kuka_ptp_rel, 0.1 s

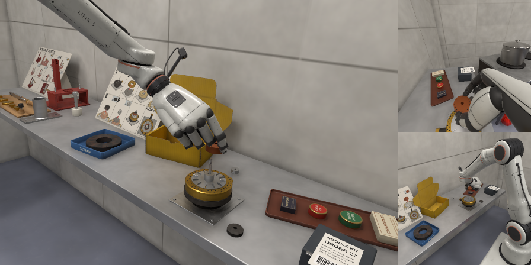R joints 22 20 108 -83 51 145, 615 -389 993, 52 -28 -81, -46 -89 1, 29, tips 21 33 176, 22 103 178, 9 64 89, -14 60 80, -31 59 72. Torso joints 509. Camera -5 -717 1285, 80 49 -36, 54 -84 7

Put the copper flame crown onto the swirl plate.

PTP_REL {A1 -0.24, A2 0.47, A3 0.34, A4 -0.68, A5 -0.12, A6 1.23}
GRIP(13.9)
